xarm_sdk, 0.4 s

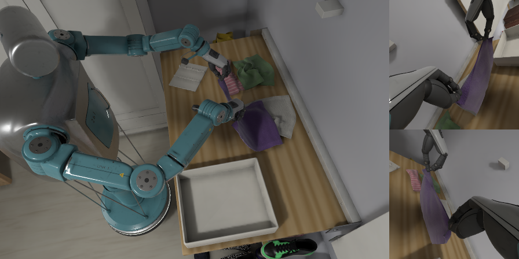R 636 -111 1074, 11 4 -99, 81 58 11, 0, tips 16 47 121, 20 54 124, 3 57 125. L 637 114 1074, 11 -4 -99, -86 50 -12, 0, tips 16 -46 121, 24 -50 124, 4 -54 125. Base. Camera 465 -670 1915, 1 55 -84, 98 -18 -11
right.set_servo_cartesian([635.7, -111.4, 1074.4, 173.5, 1.5, 125.2])
right.set_gripper_position(0)
right.move_thumb(15.5, 46.5, 121.1)
right.move_index(20.0, 54.4, 123.9)
right.move_middle(3.5, 56.8, 125.0)
left.set_servo_cartesian([636.7, 113.9, 1074.3, -173.2, 1.2, -120.1])
left.set_gripper_position(0)
left.move_thumb(15.6, -46.5, 121.5)
left.move_index(24.4, -50.4, 124.1)
left.move_middle(3.8, -53.9, 124.9)
base.move(0.0, 0.0, 0.0)

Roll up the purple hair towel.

right.set_servo_cartesian([603.1, -112.4, 1043.6, 174.3, 1.0, 125.7])
right.move_thumb(18.3, 61.9, 113.9)
right.move_index(20.0, 42.6, 118.6)
right.move_middle(4.2, 48.8, 121.3)
left.set_servo_cartesian([603.5, 113.7, 1043.6, -173.9, 0.8, -120.3])
left.move_thumb(17.8, -63.2, 113.6)
left.move_index(20.2, -38.4, 118.2)
left.move_middle(4.9, -46.2, 121.1)
base.move(-0.1, 0.0, 0.0)
